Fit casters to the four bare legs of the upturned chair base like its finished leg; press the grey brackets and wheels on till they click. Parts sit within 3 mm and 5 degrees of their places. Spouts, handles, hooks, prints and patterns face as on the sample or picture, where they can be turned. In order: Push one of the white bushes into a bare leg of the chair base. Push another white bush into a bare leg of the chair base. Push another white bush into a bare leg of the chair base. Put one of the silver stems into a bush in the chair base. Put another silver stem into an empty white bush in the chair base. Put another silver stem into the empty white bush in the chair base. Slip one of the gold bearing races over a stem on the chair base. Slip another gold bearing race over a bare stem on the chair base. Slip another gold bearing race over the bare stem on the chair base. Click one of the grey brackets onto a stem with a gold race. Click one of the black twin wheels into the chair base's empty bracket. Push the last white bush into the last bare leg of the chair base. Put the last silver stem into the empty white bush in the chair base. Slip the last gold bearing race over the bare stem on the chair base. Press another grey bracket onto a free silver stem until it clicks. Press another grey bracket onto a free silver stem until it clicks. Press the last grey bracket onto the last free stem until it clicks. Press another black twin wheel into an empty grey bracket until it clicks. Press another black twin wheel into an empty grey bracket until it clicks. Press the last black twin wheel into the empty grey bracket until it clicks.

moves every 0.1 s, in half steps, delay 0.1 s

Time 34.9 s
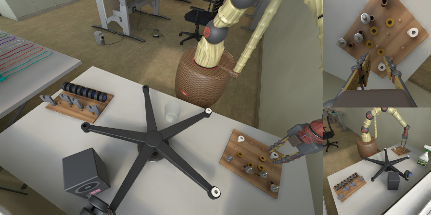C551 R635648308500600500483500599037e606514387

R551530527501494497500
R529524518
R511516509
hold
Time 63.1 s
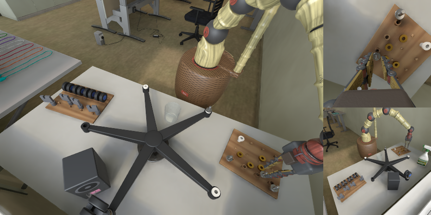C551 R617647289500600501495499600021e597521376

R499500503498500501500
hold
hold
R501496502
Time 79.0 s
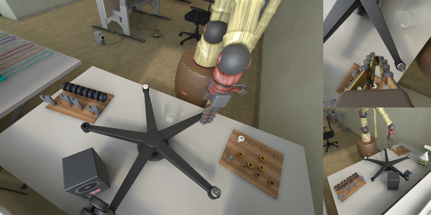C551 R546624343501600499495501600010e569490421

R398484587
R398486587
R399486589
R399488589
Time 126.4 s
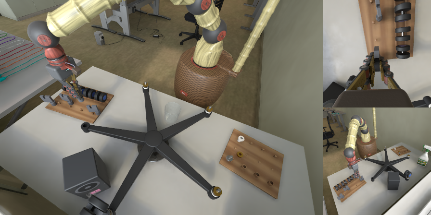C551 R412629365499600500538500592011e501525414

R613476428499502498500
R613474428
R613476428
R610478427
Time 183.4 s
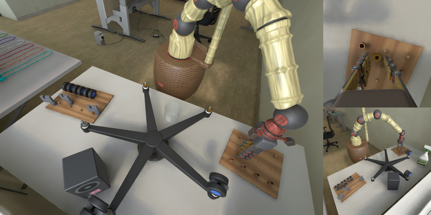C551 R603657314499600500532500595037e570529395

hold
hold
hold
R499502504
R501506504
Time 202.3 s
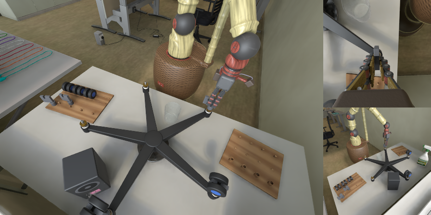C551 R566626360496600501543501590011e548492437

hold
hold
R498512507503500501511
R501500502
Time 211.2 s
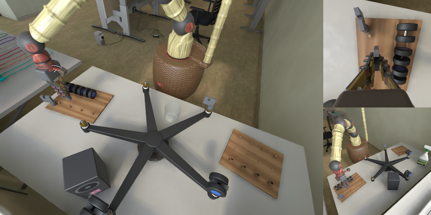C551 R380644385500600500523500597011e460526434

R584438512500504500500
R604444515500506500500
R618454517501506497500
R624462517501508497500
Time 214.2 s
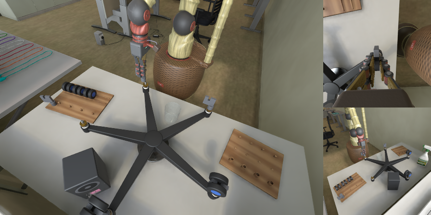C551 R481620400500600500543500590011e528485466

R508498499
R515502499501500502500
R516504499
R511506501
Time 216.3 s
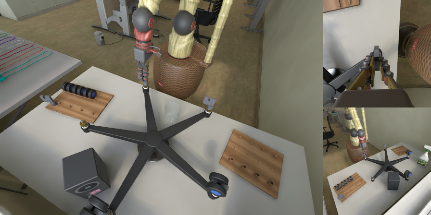C551 R484626399499600499543501590011e526486462

hold
hold
R502512506501500497511
R501500502
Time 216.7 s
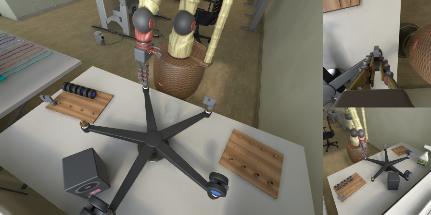C551 R484627399498600499543501590011e526486462

R500498500
hold
R501498504
hold
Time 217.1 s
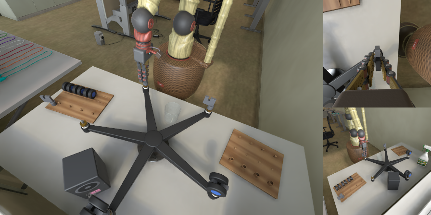C551 R484627398499600500543500590022e526486462

hold
hold
hold
hold
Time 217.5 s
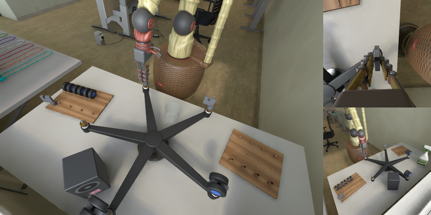C551 R484627399500600500543500590022e526486462

hold
R501478502
R501458502
R499436503
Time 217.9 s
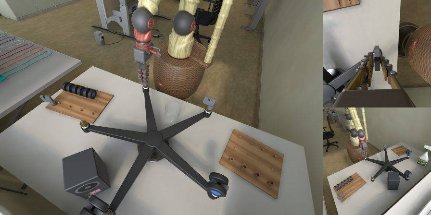C551 R484625399500600500543500590022e528485465

R499434504
R494444502
R489464499
R469476496502498499500
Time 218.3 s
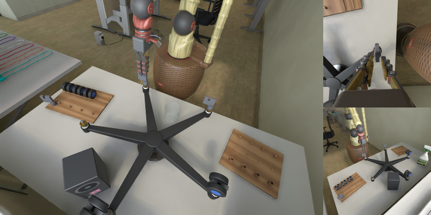C551 R484613399499600500543501590022e531483470

R446480495502494499500
R415488491500492500500
R391500490500490500500
R375510487500488500500
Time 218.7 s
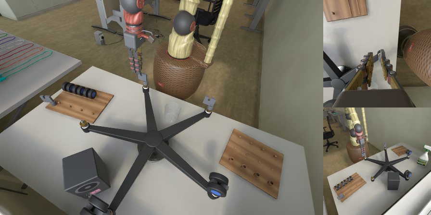C551 R471610397500600500539500592022e524484463

R370516485501488502500
R368520485499488503500
R371524486499488503500
R371526486499488503500
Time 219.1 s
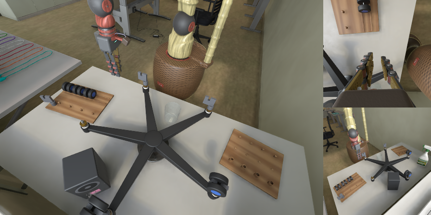C551 R444614393501600500532499595022e507490452

R371528486499488503500
R370530485499488503500
R370532485499488503500
R370532485499488503500
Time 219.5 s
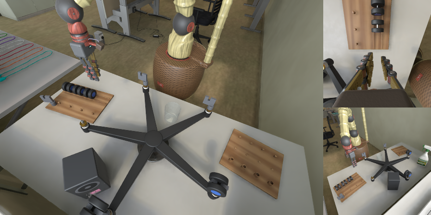C551 R415621390501600500523499597022e488500443

R370532485499488504500
R372532484499488504500
R372536484499488503500
R372538484499488503500
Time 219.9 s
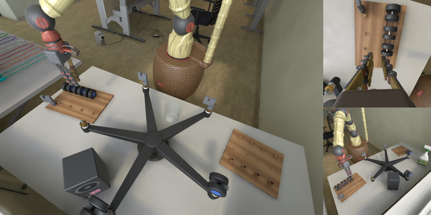C551 R392627387501600500515499599022e469515437

R374540483499488503500
R380540483499488503500
R389540485499490503500
R411540488499492504500
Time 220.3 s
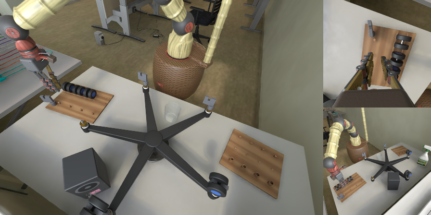C551 R363637383502600500507500600022e451537432

R435536490499494504500
R466526494
R486516496499498503500
R499506498
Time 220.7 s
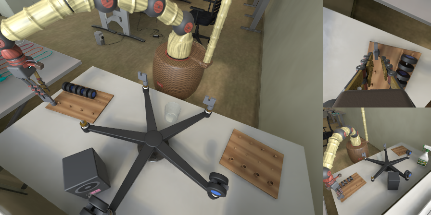C551 R354643382501600500504500600022e444550430

hold
hold
hold
hold
R506496500
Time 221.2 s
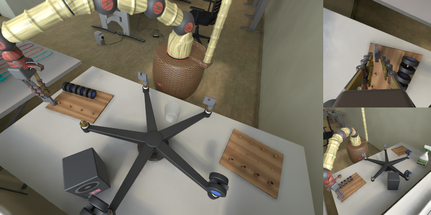C551 R354644382500600500503500600022e444550430

R508496499
R508494497
hold
hold
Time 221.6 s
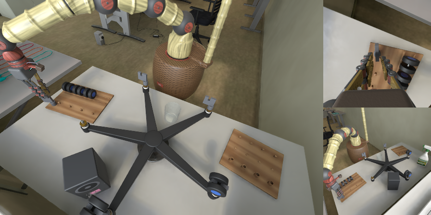C551 R354644381500600500503500600022e445550430

hold
R503502503
R505512503
R505528503
R504538501
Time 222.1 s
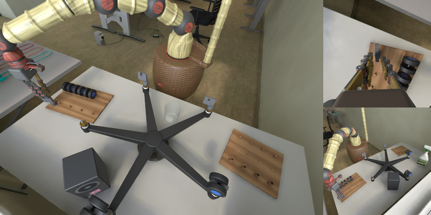C551 R354647382500600500503500600022e444551430

R504544501
R504542501
R504530501
R504514501
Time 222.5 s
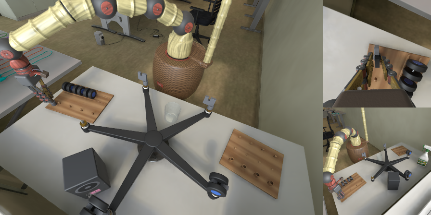C551 R354655381501600500503500600022e443556429

R504502501
hold
hold
R503496501500502500478
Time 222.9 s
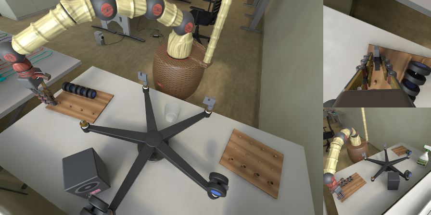C551 R354657381500600500503500600022e443556429

hold
hold
hold
hold
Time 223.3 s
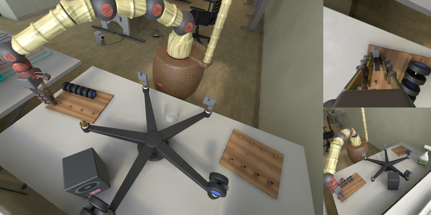C551 R354657382501600500504500600014e443556429

hold
hold
hold
hold
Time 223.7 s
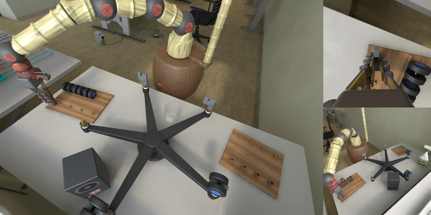C551 R354657382501600500504500600011e443556429

hold
R504474501
R506456500
R511450494
R525462487500504500500
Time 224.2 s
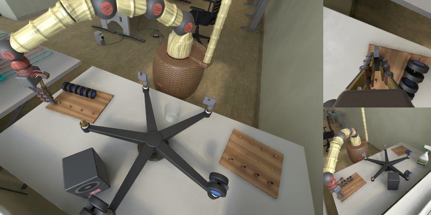C551 R354652381500600500504500600011e444552430

R543462471500508500500
R561452456501510502500
R581440441500512500500
R596438434500516500500
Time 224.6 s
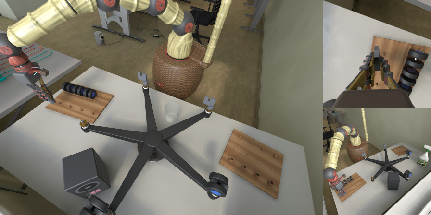C551 R363644375499600500510500600011e452541427

R600438428500518500500
R602442428501518497500
R602442428501518497500
R602444428499518498500
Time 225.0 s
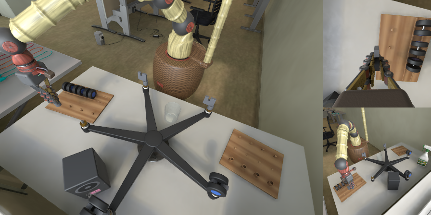C551 R383632360499600500522500598011e465529421

R602444428499518498500
R602448428499518498500
R598452429499518498500
R592462435499518498500
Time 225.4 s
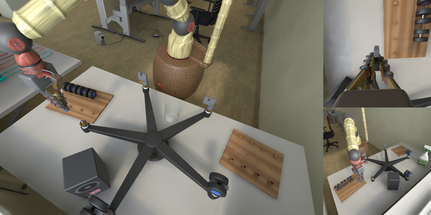C551 R404622345500600500534500594011e477521416

R573476448499514498500
R555492463500510500500
R532504481
R515508493
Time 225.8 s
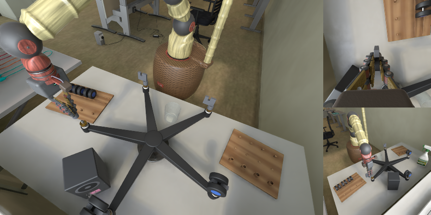C551 R418619334499600501543500590011e483519413

R504504501497502499500
hold
hold
hold
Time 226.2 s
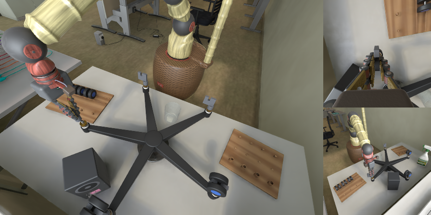C551 R419620334500600500544500590011e483519413

hold
hold
R499498504
R497498505
R496496508
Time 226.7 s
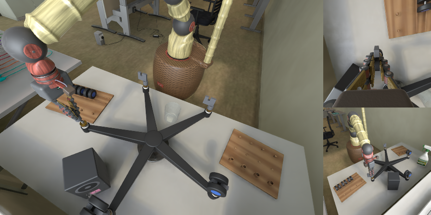C551 R419620334500600500544500590011e483519413

hold
hold
hold
R508500499
R516504499
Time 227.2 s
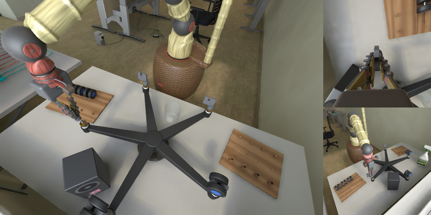C551 R419620334500600500544500590011e483519413

R516506499
R513504500
R505504503
R501506504
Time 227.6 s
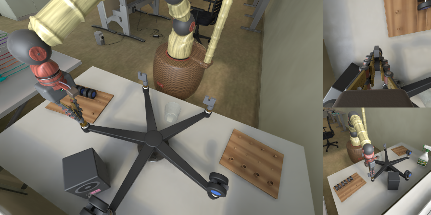C551 R422622333500600500544500590011e484519412

R499510504
R501514504
R501510504
R501502504
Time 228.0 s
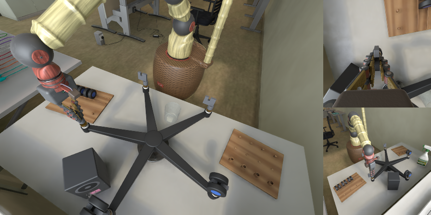C551 R422625333500600500544500590011e483520412

hold
hold
hold
R499504503
R499510503
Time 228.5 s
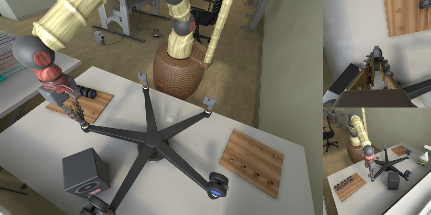C551 R422625333500600500544500590011e483520412

R501514504
R502512506
R502518506
R503524508
